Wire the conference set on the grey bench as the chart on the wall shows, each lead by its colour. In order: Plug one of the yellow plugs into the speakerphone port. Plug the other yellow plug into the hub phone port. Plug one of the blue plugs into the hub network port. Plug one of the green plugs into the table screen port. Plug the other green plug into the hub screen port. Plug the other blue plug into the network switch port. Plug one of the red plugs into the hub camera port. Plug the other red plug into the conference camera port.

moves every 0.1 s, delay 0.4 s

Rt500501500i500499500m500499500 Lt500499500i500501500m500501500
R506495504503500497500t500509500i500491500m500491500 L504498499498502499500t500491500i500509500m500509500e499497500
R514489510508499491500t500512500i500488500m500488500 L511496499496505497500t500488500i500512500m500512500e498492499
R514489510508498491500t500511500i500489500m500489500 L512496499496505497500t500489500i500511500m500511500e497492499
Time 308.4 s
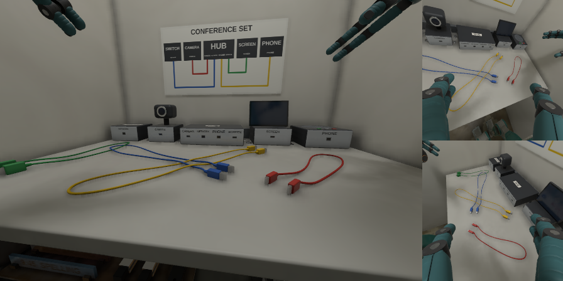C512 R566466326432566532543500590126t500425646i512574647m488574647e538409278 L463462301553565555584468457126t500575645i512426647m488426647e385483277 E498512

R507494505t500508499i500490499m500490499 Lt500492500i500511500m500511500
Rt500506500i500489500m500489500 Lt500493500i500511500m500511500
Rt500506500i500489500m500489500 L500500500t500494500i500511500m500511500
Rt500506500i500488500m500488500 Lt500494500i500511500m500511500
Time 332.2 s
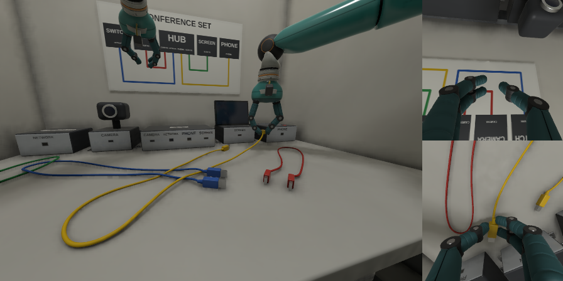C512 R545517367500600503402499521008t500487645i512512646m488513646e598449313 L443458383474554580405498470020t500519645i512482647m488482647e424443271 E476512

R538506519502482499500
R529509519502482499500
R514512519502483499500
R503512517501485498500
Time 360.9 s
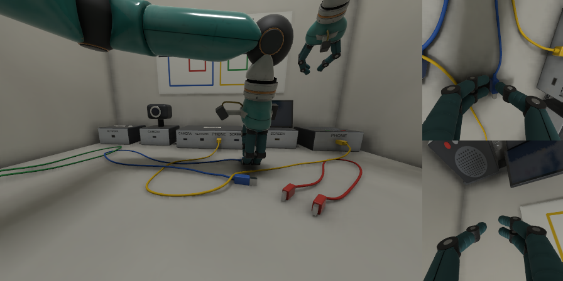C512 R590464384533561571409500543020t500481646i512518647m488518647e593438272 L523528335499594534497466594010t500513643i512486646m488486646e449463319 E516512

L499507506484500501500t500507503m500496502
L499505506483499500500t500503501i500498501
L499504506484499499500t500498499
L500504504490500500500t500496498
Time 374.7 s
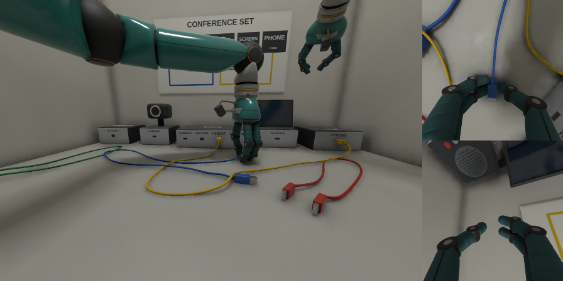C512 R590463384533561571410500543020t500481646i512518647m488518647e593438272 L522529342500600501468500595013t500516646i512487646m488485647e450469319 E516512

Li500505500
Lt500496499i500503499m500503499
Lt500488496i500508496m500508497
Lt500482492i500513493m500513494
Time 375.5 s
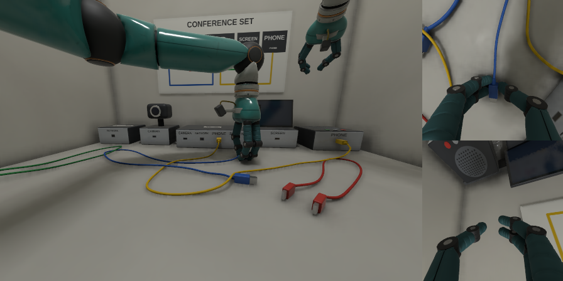C512 R590463384533561571409500543020t500481646i512518647m488518647e593438272 L522529342500600500468500595010t500517645i512492646m488488646e450469319 E516512

L500491500
L500484500
L500482500
L500488500
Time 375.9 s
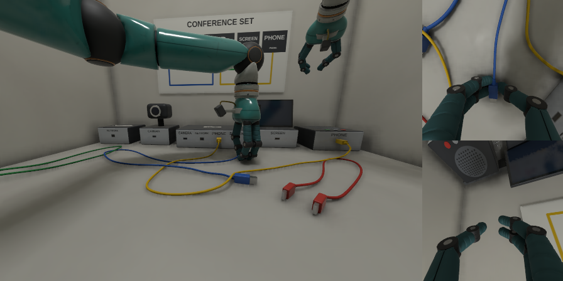C512 R590463384533562571409500543020t500481646i512518647m488518647e593438272 L522529342500600500468500595008t500516644i512493646m488488645e450469319 E516512

hold
L500500500
hold
L500499500500499500500
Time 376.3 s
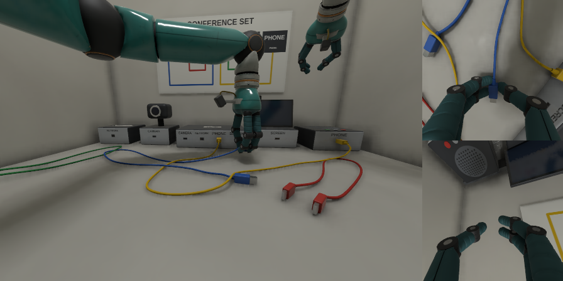C512 R590463384533561571409500543020t500481646i512518647m488518647e593438272 L522523342500600500468500595008t500516644i512493646m488488645e450466319 E516512

L500493500500492499500e498493500
L497486501501485498500
L488486502502481498500
L479489505501480497500
L473494506501481497500
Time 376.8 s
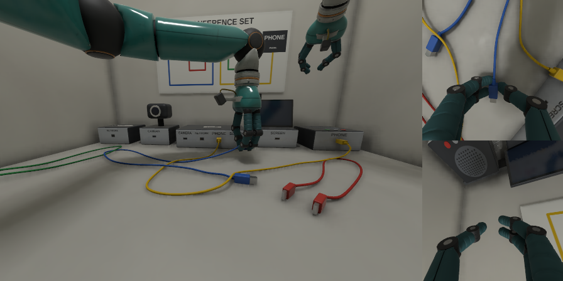C512 R590463384533561571410500543020t500481646i512518647m488518647e593438272 L522522342500600500467500594008t500516644i512493646m488488645e450465319 E516512

L471499506500481497500
L471501506500481497500
L471502507500481497500
L472502507500481497500e471497495
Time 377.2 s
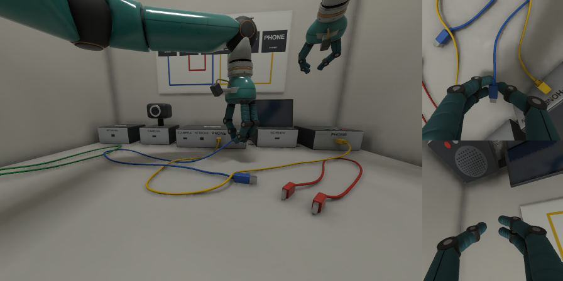C512 R590463384533561571409500543020t500481646i512518647m488518647e593438272 L517517343503600502444500583008t500516644i512493646m488488645e443462319 E516512

L471504508500481497500
L472505510500481497500
L474508511500481497500
L482509513499481497500
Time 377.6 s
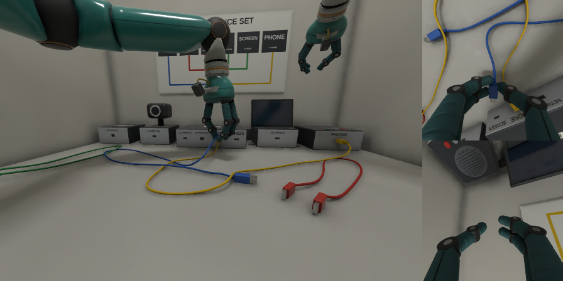C512 R590463384533561571409500542020t500481646i512518647m488518647e593438272 L505517346507600504423503564008t500516644i512493646m488488645e429462318 E516512

L490510514499481497500
L497511513499482496500
L500509511500485497500
L500505506500491498500
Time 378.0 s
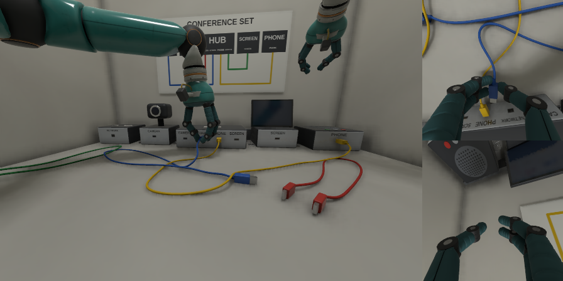C512 R590463384533562571409500542020t500481646i512518647m488518647e593438272 L493519350511599507408507539008t500516644i512493646m488488645e418462315 E516512

L500501502
hold
hold
L502498504502501499500
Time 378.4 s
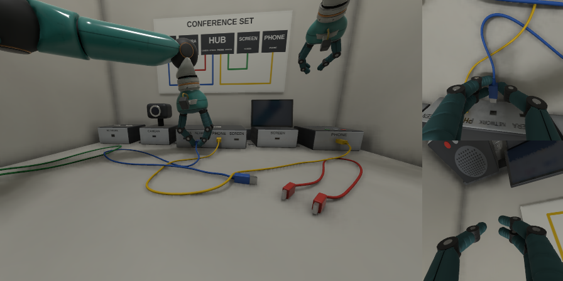C512 R590463384533562571409500543020t500481646i512518647m488518647e593438272 L490523355514599509402512514008t500516644i512493646m488488645e416465315 E516512

L503496509504501499500
L502497513503500499500
L502499513
L501500510
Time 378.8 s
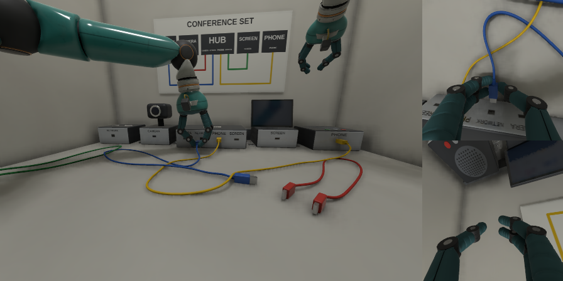C512 R590463384533561571410500543020t500481646i512518647m488518647e593438272 L490523356514599509402513511008t500516644i512493646m488488645e416465315 E516512

L501500507
L501500507e504497501
L501500508
L500499510
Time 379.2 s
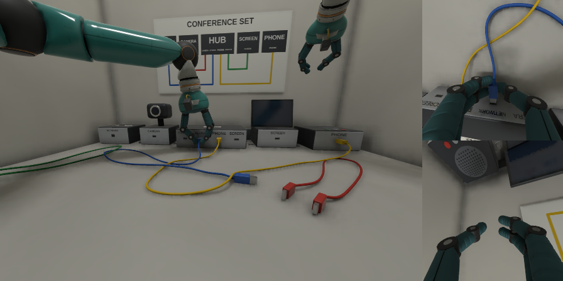C512 R590463384533562571410500543020t500481646i512518647m488518647e593438272 L491522361516598512402514512008t500516644i512493646m488488645e417465316 E516512

L500499510
L500499509
hold
hold
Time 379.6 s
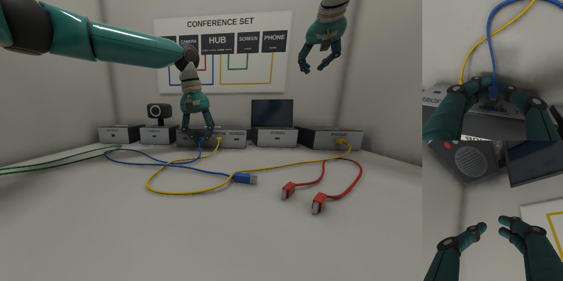C512 R590463384533561571409500543020t500481646i512518647m488518647e593438272 L492522364515598512402514512008t500516644i512493646m488488645e419465316 E516512

hold
hold
R495503495496495496500t500497500i500503500m500503500 L500499502
R489506489493490493500 L500499500
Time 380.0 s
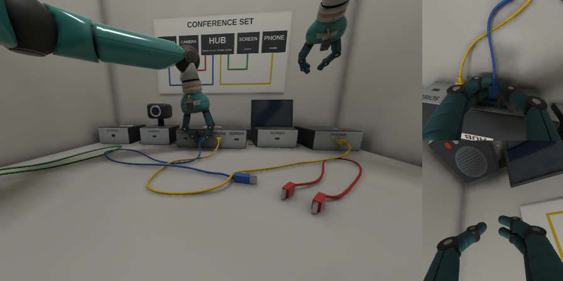C512 R590463384533561571409500543020t500481646i512518647m488518647e593438272 L492522366515598512402514512008t500516644i512493646m488488646e421465317 E516512

R484508484491488492500 L500499499
R482510480491487492500 L500499498i500513494m500512495
R480510478492487492500 Lt500488495i500507496m500507497
R480510478492487492500 Lt500498499i500496500m500498500
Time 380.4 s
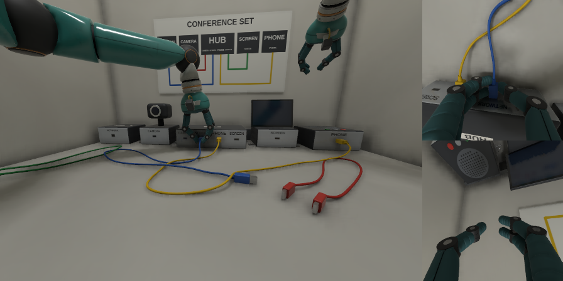C512 R588464382532563571408505538022t500480646i512519647m488519647e594438272 L492522366515598512402514512008t500516644i512493646m488488646e421465317 E516512

R479510478492487492500e505493493 Lt500505501i500488501m500492501
R480511478492487492500 L500498498t500506501i500487501m500491501
R480511479492487493500 L500493497t500506501
R480512479492486493500 L499488497t500503500i500495500m500497500
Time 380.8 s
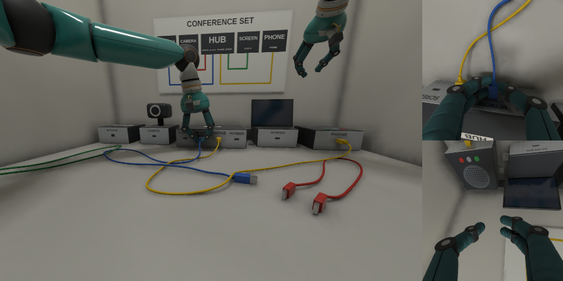C512 R580468374527568568404520518025t500478646i512521647m488521647e598436268 L492522365516598513402514512009t500516645i512492646m488488646e420465316 E516512

R480510479493486493500 L500479498t500501500i500499500
R480510478493486493500 L501474499t500499500
R480510479493486493500 L507473500504500500500t500495499i500504499m500504499
R479510479493486493500e500494496 L514472500509499500500t500497500i500503500m500503500
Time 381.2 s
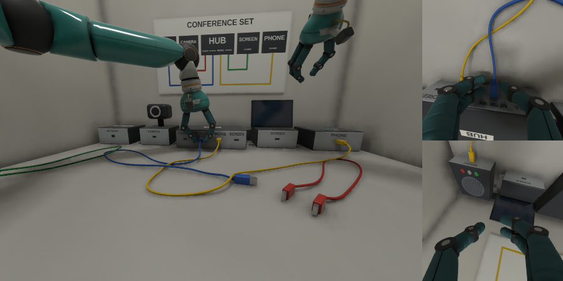C512 R571474364522573565405532496026t500478646i512521647m488521647e600435266 L492521364516598512402514512025t500522646i512480647m488479647e420465316 E516512

R480510479493486494500 L521467500512499501500t500494498i500505499m500505499
R480511478494486494500 L526460501512499501500t500500501i500500501m500500501
R480511479494485494500 L528457501512499501500e521477500
R480511479494485494500 L528457501512498501500t500502501e523476499
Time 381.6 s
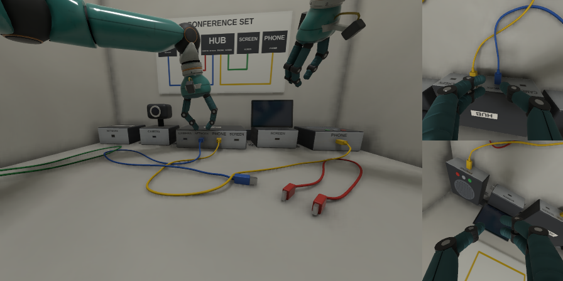C512 R562478355517577561413541473026t500478646i512521647m488521647e602434264 L494510364516597517402514512022t500520645i512481646m488481646e420460316 E516512

R480510479494485494500 L528457501512498500500e525476499
R480511478495485494500 L528458501511499500500
R479510478495484495500 L528456501512499501500
R480511479495484495500 L528457501512499501500
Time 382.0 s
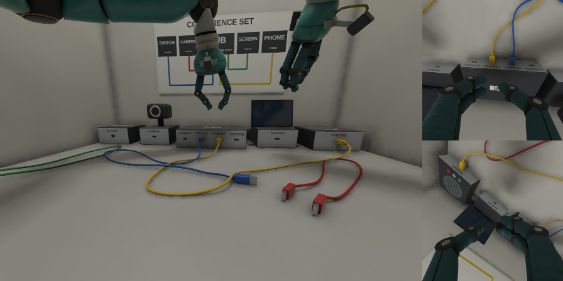C512 R553483346511581557425545451026t500478646i512521647m488521647e602432263 L504492365514593534401510513020t500519646i512482647m488482647e427452316 E516512

R480511480495484495500 L528457501512499501500
R480511479496484495500 L527458501512499501500
R480511479496484495500e496496501 L527457501512499501500
R480511479496484496500e495497502 L528457500512499500500
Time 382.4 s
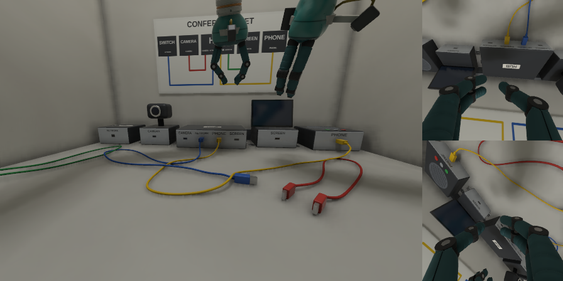C512 R544488336506585553443546432026t500478646i512521647m488521647e602432263 L517473366512586550401507512020t500519646i512482647m488482647e438443315 E516512

R482509481496485496500 L525461500512498500500
R485508484496484496500 L523466501512498501500
R488506487497485496500 L520470501511499501500
R491505490498487497500 L517475501509499501500e519488486
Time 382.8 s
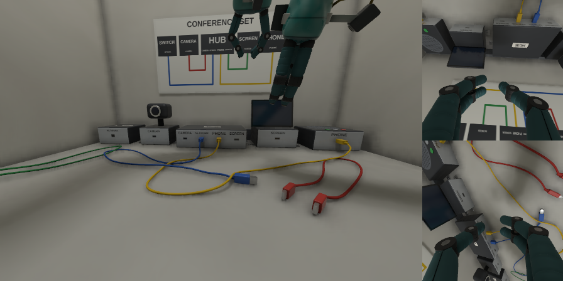C512 R535492327500588548465545418026t500478646i512521647m488521647e600432264 L529454366510576565401503511020t500519646i512482647m488482647e452434311 E516512

R494503495499492499500 L509485501506499500500
L503495500
hold
hold
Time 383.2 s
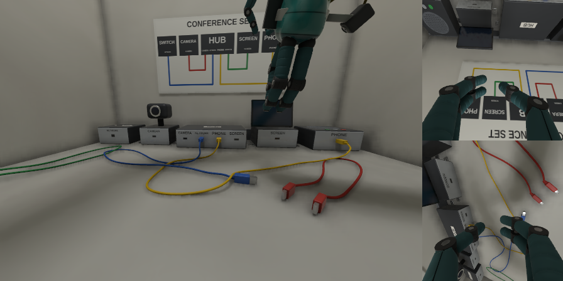C512 R529496320495590544487543411026t500478646i512521647m488521647e599432265 L538440367508564576400501509020t500519646i512482647m488482647e464428305 E516512

R501500500 B500500501
B500502508
B501506520
B502510535
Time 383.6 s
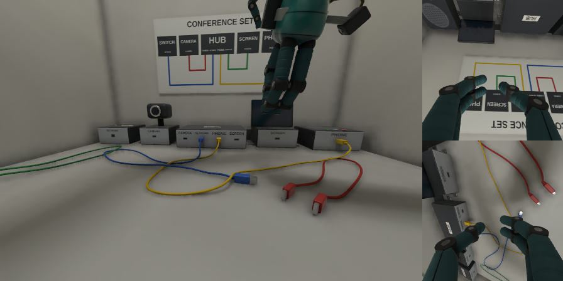C512 R528496319493590543491542410026t500478646i512521647m488521647e599432265 L539437367507562578400500509020t500519646i512482647m488482647e467426303 E516512

B502513549
L498500501 B502516559
B502519566
B502520571
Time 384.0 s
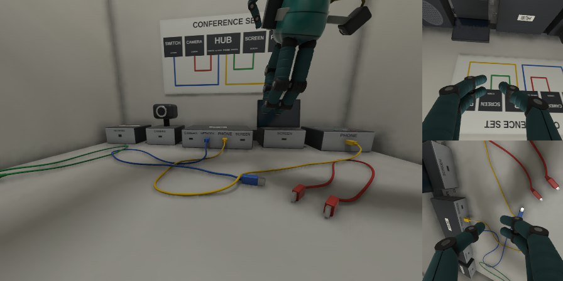C512 R528496319493590543491542410026t500478646i512521647m488521647e600433264 L540437367507561579400500509020t500519646i512482647m488482647e468426304 E516512

B502520574
B502520572
B501518565
B501516558
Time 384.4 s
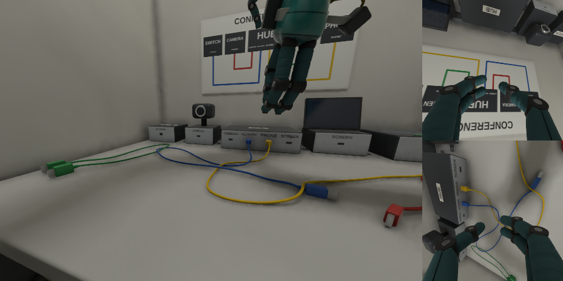C512 R528496319493590543491542410026t500478646i512521647m488521647e602433262 L539437367507562579400500509020t500519646i512482647m488482647e470426304 E516512

B501513547
R501500499500500500500 B501509534
B501505520
hold
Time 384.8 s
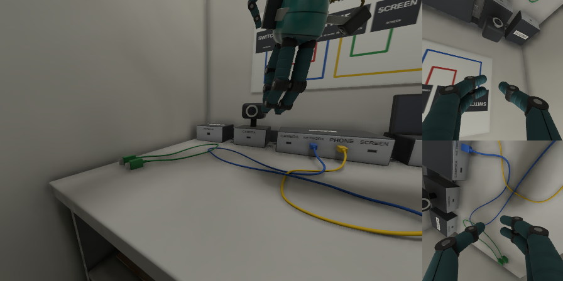C512 R528496319494590543491542410026t500478646i512521647m488521647e602432262 L539437367507562578400501509020t500519646i512482647m488482647e470426303 E516512

hold
hold
hold
hold
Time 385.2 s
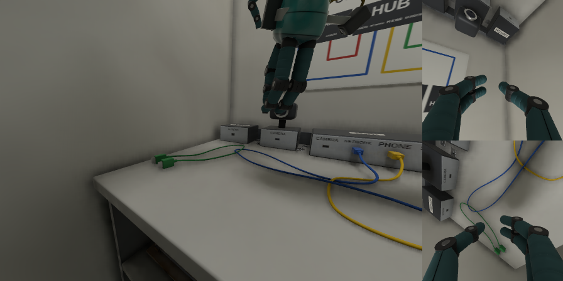C512 R528496319494590542491542410026t500478646i512521647m488521647e600432265 L539437367507562578400501509020t500519646i512482647m488482647e467426303 E516512

hold
hold
R489504502499494499500
R477508504498487497500
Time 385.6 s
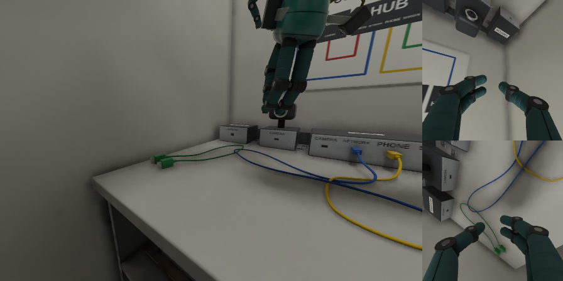C512 R528496319494590543491542410026t500478646i512521647m488521647e599432265 L539437367507562578400500509020t500519646i512482647m488482647e467426303 E516512

R466511507498485497500
R459513508498485497500
R457514508498484498500e465508522
R457515508499484498500
